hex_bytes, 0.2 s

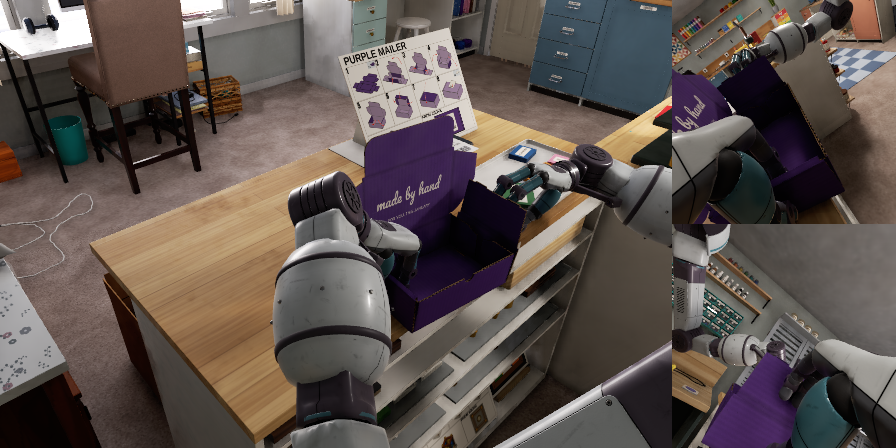R 329 567 840, -71 57 -42, -49 -82 -28, 56, tips 22 20 153, 30 96 154, 6 96 154. L 96 612 684, 4 100 4, -77 5 -63, 5, tips 20 -39 153, 29 -62 153, 6 -66 153. Base. Camera 652, 0 57 82, 100 0 0

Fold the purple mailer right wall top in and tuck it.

81E8DB8FA8107F87FB874800800800800800800800800800800800800800800800FFF800800800800800800800800800800800800
